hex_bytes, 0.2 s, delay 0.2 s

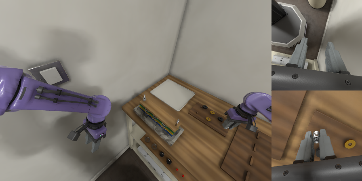R 513 539 289, 0 100 0, -98 0 19, 16. L -193 485 172, -27 91 -30, -74 0 67, 39. Base. Head -3 43. Camera 1447, 0 68 73, 100 0 0

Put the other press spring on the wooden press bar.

88EA956D57FF80E786E12800800800800800800956800800800800800
